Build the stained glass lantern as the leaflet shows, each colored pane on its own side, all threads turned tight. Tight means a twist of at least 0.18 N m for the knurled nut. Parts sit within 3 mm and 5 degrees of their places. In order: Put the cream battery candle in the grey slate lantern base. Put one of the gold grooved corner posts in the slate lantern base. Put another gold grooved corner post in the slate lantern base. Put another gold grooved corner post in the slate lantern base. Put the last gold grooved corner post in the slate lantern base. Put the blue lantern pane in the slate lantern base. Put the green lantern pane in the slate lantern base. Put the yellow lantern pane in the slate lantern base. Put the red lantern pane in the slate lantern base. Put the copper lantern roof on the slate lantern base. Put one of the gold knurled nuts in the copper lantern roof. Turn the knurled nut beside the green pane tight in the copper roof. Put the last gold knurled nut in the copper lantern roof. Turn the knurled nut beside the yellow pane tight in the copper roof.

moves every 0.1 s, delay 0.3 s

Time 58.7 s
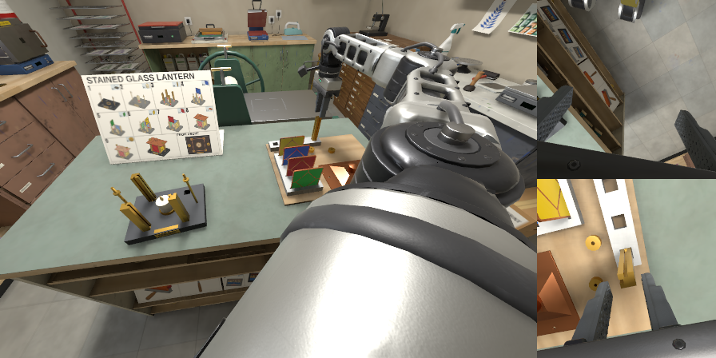C547 R546580411500600501480499598032e567529342 L437543232500600500440500420110e402492169 E447547

R499516500
R500514500
R500511500
R500506500
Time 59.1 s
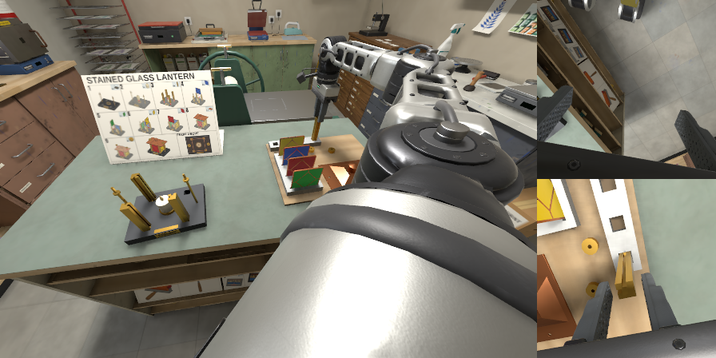C547 R546586411500600500480500598032e567530342 L437543232500600500440500420110e402492169 E447547

R500502500
hold
R500500500499500500467
hold
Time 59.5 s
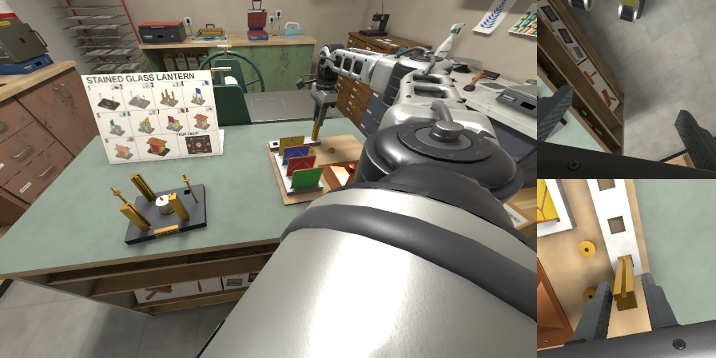C547 R546589411500600501480499598032e567530342 L437543232500600500440500420110e402492169 E447547

R499500500500500500500
hold
hold
hold
R500489500
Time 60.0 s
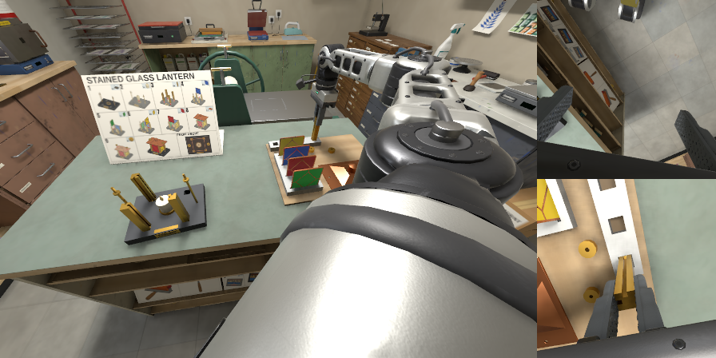C547 R546590411500600500480500598017e567531342 L437543232500600500440500420110e402492169 E447547

R498479499
R488476496
R474480492
R461486488500499500500
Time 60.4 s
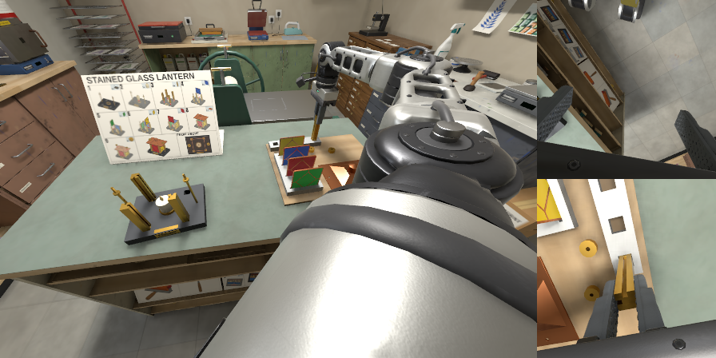C547 R545587411500600500480500598018e567530342 L437543232500600500440500420110e402492168 E447547

R453492485
R450496483500499500500
R449498481
R449499479
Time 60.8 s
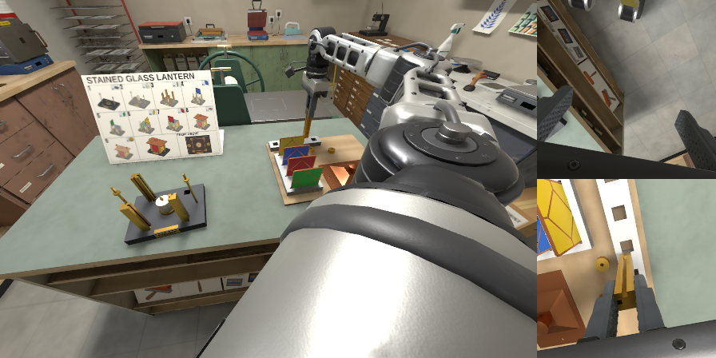C547 R530579406500600500480500598018e565529343 L437543232500600500440500420110e402492169 E447547

R450499478499499500500
R451499476
R452499475500498501500
R452499474e480497507 Le500500500
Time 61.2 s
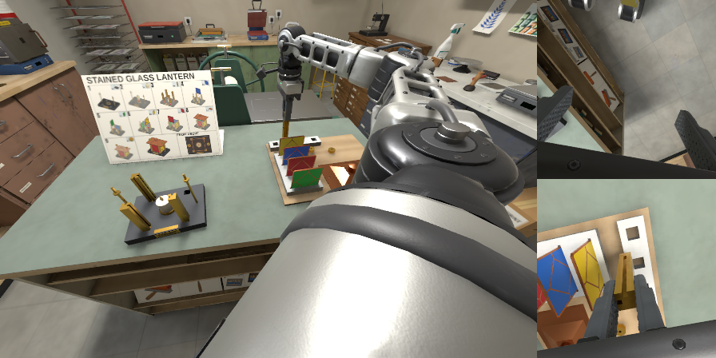C547 R511578399500600500479500598018e561530345 L437543232500600500440500420110e402492169 E447547

R453499473500499500500
R453499472500499500500
R454500471500498500500
R455500469500497500500
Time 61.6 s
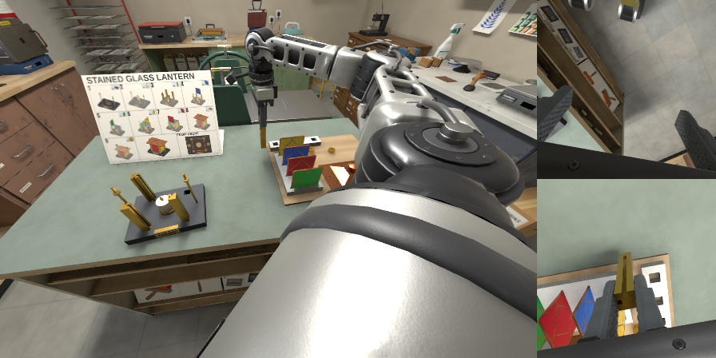C547 R490578388500600500477500597018e552530349 L437543232500600500440500420110e402492169 E447547

R456500468500497500500
R457499467
R458499466
R459500464
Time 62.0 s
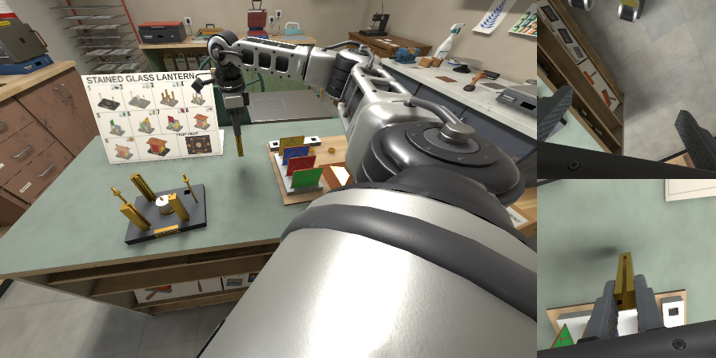C547 R471578375500600500474500596018e540530351 L437543232500600500440500420110e402492169 E447547

R459500463e466498498
R461501464e466497497
R464501465
R470503469
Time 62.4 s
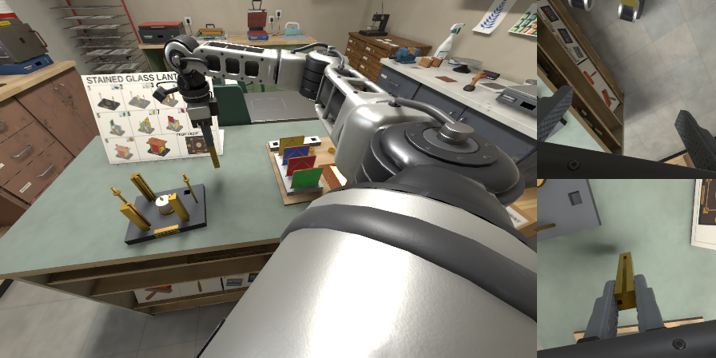C547 R453578360501600500473500596018e526531352 L437543232500600500440500420110e402492169 E447547

R475503473
R481507480
R487508485
R494506492
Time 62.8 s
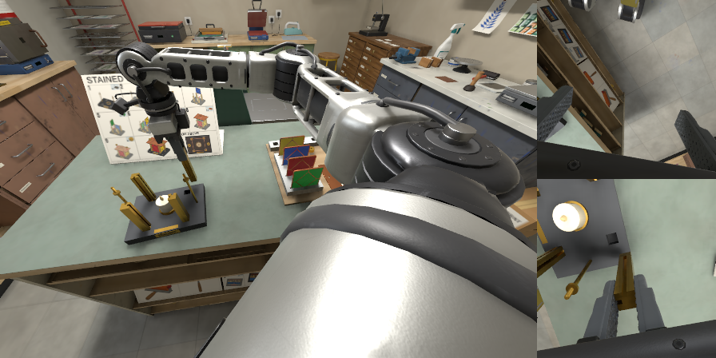C547 R439579346500600500473500596018e512530350 L437543232500600500440500420110e402492169 E447547

hold
R500500500
hold
R500500500500499500500
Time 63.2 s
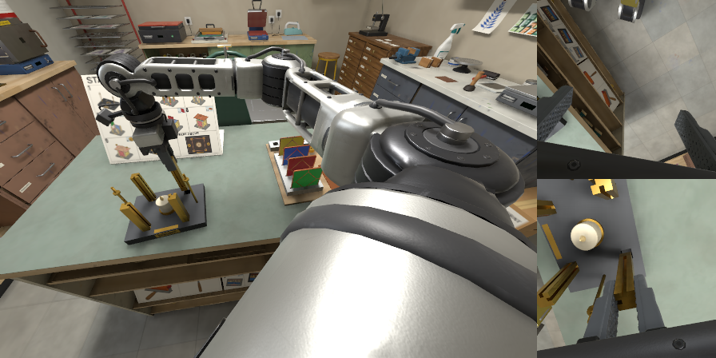C547 R434581340500600500473500596018e505531348 L437543232500600500440500420110e402492169 E447547

R500501501
R501503501500500501500
R501505501
R500505501
R500505500
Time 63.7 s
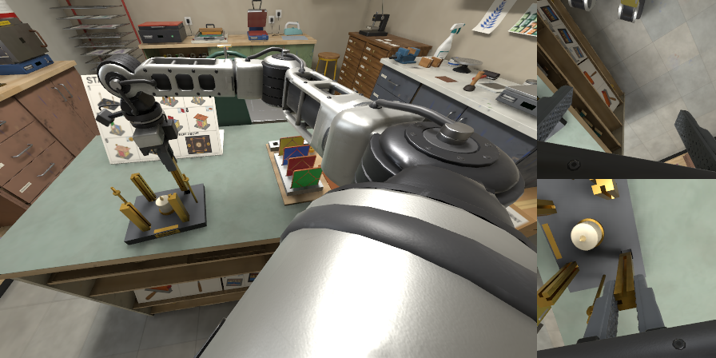C547 R434582340500600500472500596018e505531348 L437543232500600500440500420110e402492169 E447547

R500505500
R500505500
R500505500
R500505500
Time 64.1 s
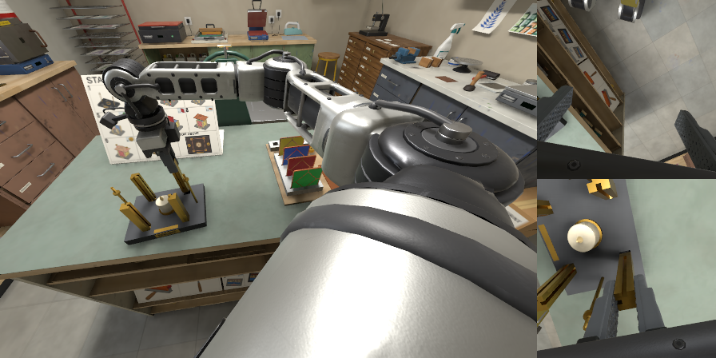C547 R434584341499600500472500596018e506532348 L437543232500600500440500420110e402492169 E447547

R500505500
R500505500
R500505500
R500505500
